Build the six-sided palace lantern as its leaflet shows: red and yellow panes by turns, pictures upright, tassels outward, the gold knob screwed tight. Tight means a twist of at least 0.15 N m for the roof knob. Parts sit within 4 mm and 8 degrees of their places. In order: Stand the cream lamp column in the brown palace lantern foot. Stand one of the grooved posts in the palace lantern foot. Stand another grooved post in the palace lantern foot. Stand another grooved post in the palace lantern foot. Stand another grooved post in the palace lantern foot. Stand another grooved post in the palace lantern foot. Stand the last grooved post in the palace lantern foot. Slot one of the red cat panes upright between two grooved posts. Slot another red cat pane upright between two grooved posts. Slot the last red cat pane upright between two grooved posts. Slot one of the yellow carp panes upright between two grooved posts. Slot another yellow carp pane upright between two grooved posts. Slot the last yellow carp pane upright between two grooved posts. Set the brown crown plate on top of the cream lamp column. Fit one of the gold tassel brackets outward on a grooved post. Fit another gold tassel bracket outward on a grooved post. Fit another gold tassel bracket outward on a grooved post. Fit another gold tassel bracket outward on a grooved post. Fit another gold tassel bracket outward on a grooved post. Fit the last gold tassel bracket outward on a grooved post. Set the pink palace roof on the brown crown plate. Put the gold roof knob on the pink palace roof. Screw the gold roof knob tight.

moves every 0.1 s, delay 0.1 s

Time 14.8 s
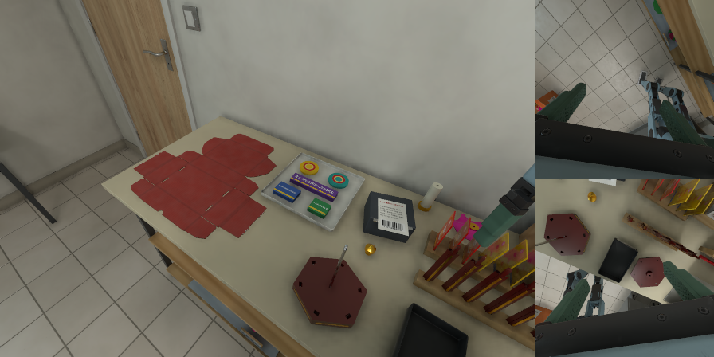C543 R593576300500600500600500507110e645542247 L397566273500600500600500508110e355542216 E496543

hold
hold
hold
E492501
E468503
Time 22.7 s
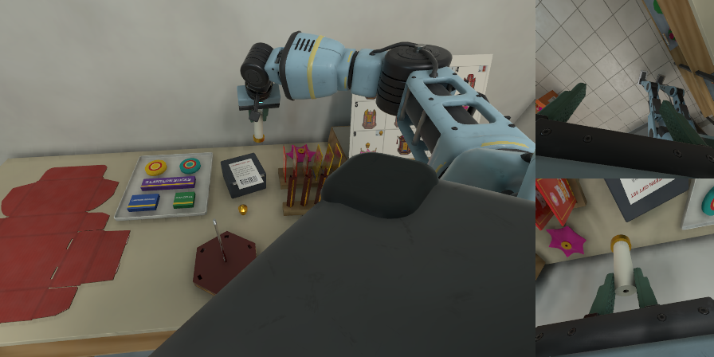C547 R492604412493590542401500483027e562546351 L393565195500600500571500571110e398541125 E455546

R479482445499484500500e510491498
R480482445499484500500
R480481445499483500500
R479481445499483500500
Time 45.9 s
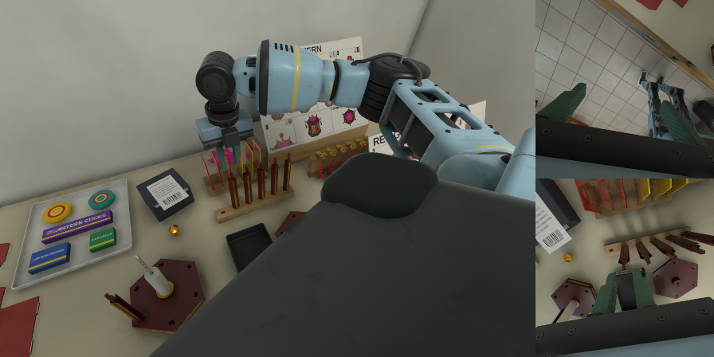C547 R477603360499600500590501543024e554551352 L393565195500600500571500571110e398541125 E455546

R500517501
R499519501
R500518500
R500513500
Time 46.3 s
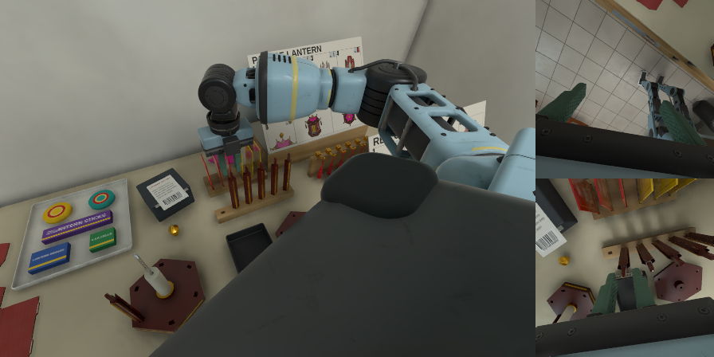C547 R477610360499600500590501543024e554553351 L393565195500600500571500571110e398541125 E455546

R500507500
hold
hold
R500499500500500500476
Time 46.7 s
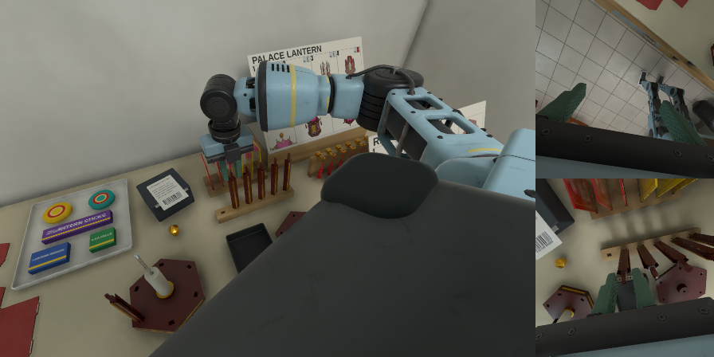C547 R477613360499600500590501543024e554555351 L393565195500600500571500571110e398541125 E455546

hold
R500500500
hold
hold
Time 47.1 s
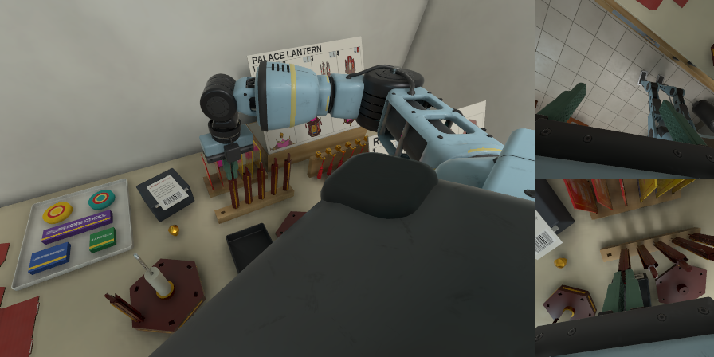C547 R477613360499600500590501543005e554555351 L393565195500600500571500571110e398541125 E455546

hold
R500493500
R500485500
R499477499500498500500e500488501
R498473498500495500500e498486501
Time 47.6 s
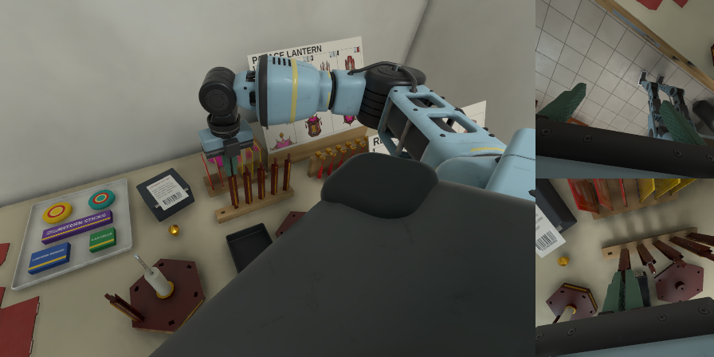C547 R477609360499600500590501543005e554554351 L393565195500600500571500571110e398541125 E455546

R494473493500486500500
R489478488500477500500
R485485483500467500500
R482491481500459500500
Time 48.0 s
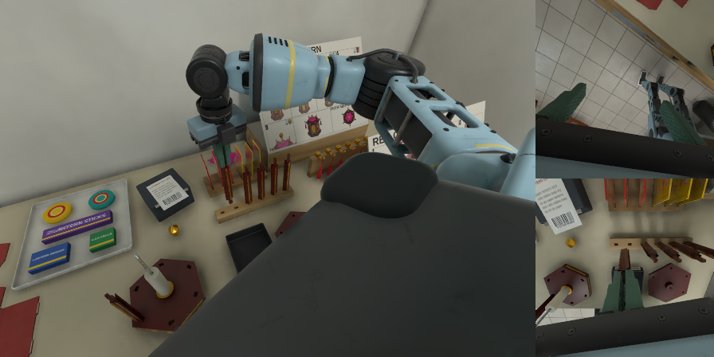C547 R473598356498600500575501566005e552549352 L393565195500600500571500571110e398541125 E455546

R480497479500456500500e481497500
R480500478500456500500e480497499
R480501478500455501500e480500498
R480501478500455501500e480500498
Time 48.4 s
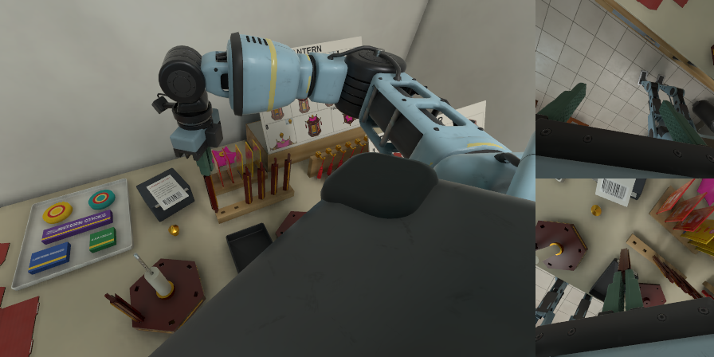C547 R465597347499600500518501598005e543548352 L393565195500600500571500571110e398541125 E455546

R481502478500455501500
R481501478501455501500
R480500478501455501500
R480502477500455500500
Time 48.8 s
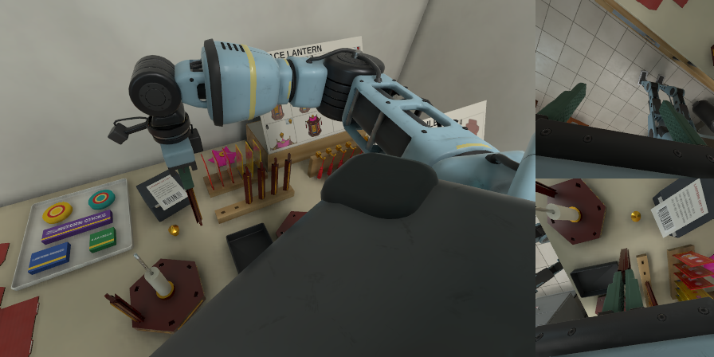C547 R456597336498600499451499587005e535548350 L393564195500600500571500571110e398541125 E455546

R480501478500455500500e477498493
R481501478501455500500e477496493
R481500478501455501500e477498492
R481503478500456500500e477501492
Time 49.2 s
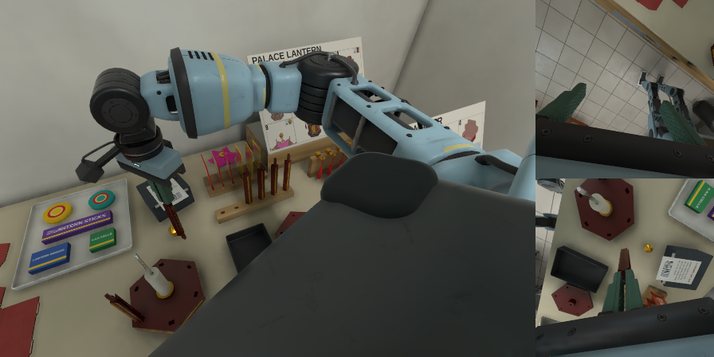C547 R447598327499600499406499535005e524548347 L393565195500600500571500571110e398541125 E455546

R480500478500455501500e477499490
R481502478500455500500e477500489
R480500478500455501500e478499489
R481502478500455500500e477500488
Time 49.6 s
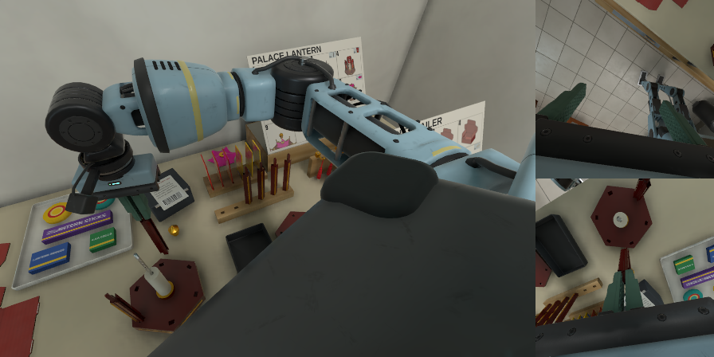C547 R438599317499600499405499468005e513548343 L393565195500600500571500571110e398541125 E455546

R481501478501455501500e477499487
R480500478501455501500e478499486
R481501479500457500500e478499485
R482501481500460500500
